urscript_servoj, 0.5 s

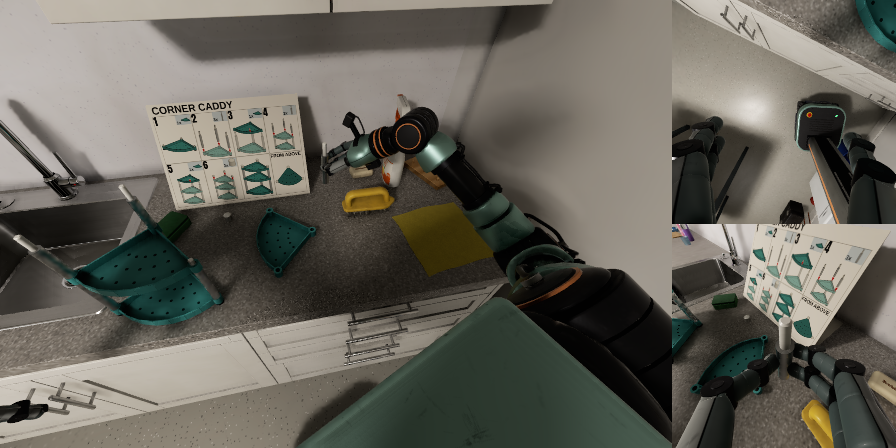R joints 17 50 113 66 -67 80, 596 -316 205, 70 40 -59, 50 -86 2, 8, tips 0 -13 144, 12 15 146, -12 11 146. L joints -15 129 129 -68 55 -53, 380 352 159, 0 0 -100, 0 -100 0, 126, tips 0 75 145, 12 -74 147, -12 -74 147. Torso joints 744. Base. Head -32 48. Camera 120 -42 594, 57 -35 -74, -53 -85 0
servoj([0.2985, 0.8743, 1.9785, 1.1573, -1.1777, 1.4045]) # right
rq_move(238) # right
set_thumb([0.000, -0.013, 0.144]) # right
set_index([0.012, 0.015, 0.146]) # right
set_middle([-0.012, 0.011, 0.146]) # right
servoj([-0.2629, 2.2439, 2.2494, -1.1861, 0.9518, -0.9243]) # left
rq_move(0) # left
set_thumb([0.000, 0.075, 0.145]) # left
set_index([0.012, -0.074, 0.147]) # left
set_middle([-0.012, -0.074, 0.147]) # left
set_torso([0.744])
set_base([0.000, 0.000, 0.0000])
set_head([-0.5576, 0.8371])

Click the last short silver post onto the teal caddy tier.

servoj([0.3313, 0.7963, 1.9653, 1.2111, -1.2215, 1.2916]) # right
rq_move(255) # right
set_thumb([0.000, 0.012, 0.130]) # right
set_index([0.012, -0.009, 0.134]) # right
set_middle([-0.012, -0.007, 0.137]) # right
servoj([-0.2616, 2.2420, 2.2503, -1.1873, 0.9531, -0.9234]) # left
set_base([0.000, 0.000, -0.0003])
set_head([-0.5564, 0.8372])
